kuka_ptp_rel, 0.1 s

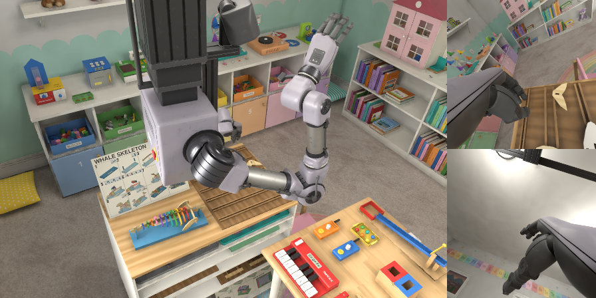R joints 57 6 132 -152 57 -170, 461 -76 964, 87 49 4, -2 -3 100, 96, tips 15 -12 123, 26 105 124, 5 106 125, -16 106 122, -40 102 103. L joints -10 27 96 0 -59 50, 418 480 184, 1 -2 -100, -78 -62 1, 15, tips 15 -32 125, 22 -62 126, 5 -62 126, -11 -40 66, -27 -38 59. Torso joints 688. Base. Camera -214 -927 1388, 29 72 -64, 93 -36 2

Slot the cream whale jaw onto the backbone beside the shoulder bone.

L: GRIP(23.3)
L: SET_thumb({thumb_x -0.5, thumb_y 9.0, thumb_z 1.0})
L: SET_index({index_x 1.0, index_y -10.1, index_z 1.5})
L: SET_middle({middle_x 0.0, middle_y 7.0, middle_z -7.5})
